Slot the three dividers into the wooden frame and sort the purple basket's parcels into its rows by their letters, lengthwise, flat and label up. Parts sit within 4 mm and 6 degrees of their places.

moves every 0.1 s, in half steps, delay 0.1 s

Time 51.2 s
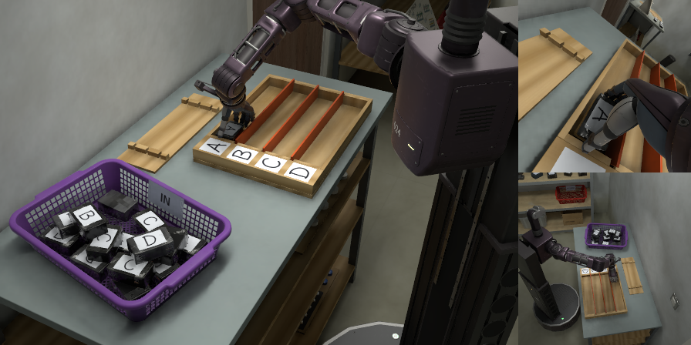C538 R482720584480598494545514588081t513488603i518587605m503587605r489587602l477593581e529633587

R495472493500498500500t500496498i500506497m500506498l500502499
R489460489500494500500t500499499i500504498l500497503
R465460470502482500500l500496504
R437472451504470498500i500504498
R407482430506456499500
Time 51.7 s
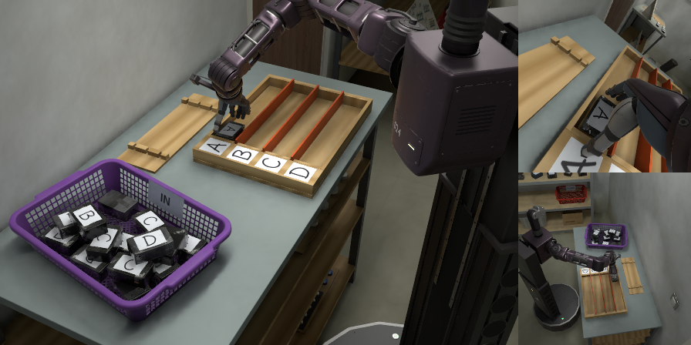C538 R478713581480598494538514591081t513484600i517591603m503595603r489595600l477594581e530632588

R390486418506450501500
R385486412506444501500
R385484410506444503500
R391484404506440503500
R396484399506438505500e446500422
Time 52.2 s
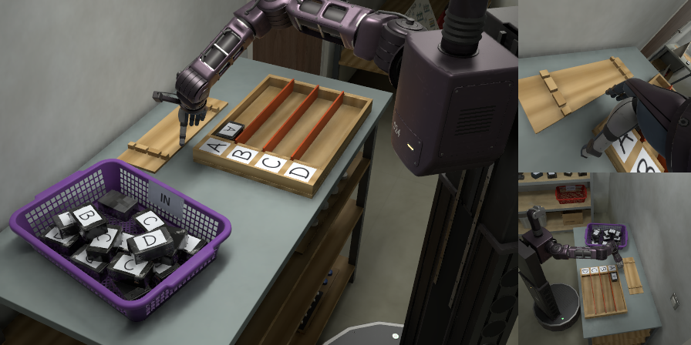C538 R453710562484598491498509600081t513484600i517591603m503595603r489595600l477593582e513630572

R403482393506434505500e455506429
R413482390506434505500e463510434
R425482386505434507500e472512443
R438482383505434509500
R446482382505434509500
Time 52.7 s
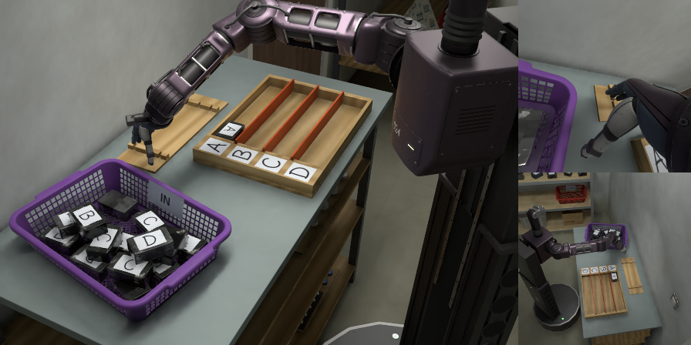C538 R432707536487598487448504585081t513484600i517591603m503595603r489595600l477593582e502632555

R454488385503436508500
R462512402501444506500
R472536423501456506500
R483554454502472504500
R492556477e495538467
